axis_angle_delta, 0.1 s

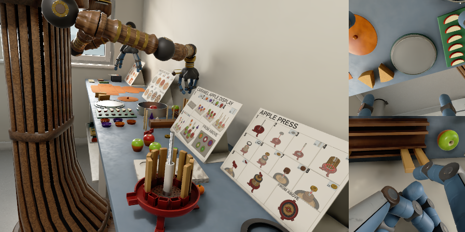R 652 396 180, 7 19 -98, 40 90 20, 0, tips 0 34 120, 27 0 179, 0 27 179, 18 0 148. L 217 601 286, 0 0 -100, 71 -71 0, 195, tips 0 110 179, 110 0 179, 0 -110 179, -110 0 179. Base. Camera 495 -1229 479, 5 96 -28, 100 -2 9

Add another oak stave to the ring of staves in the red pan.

right position: 0.2 0.0 -0.6; thumb: 0.0 0.0 0.0; index: 0.0 0.0 0.0; middle: 0.0 0.1 0.1; ring: 0.1 0.0 -0.1
left position: 0.0 0.0 0.0
base: 0.0 0.0 0.0
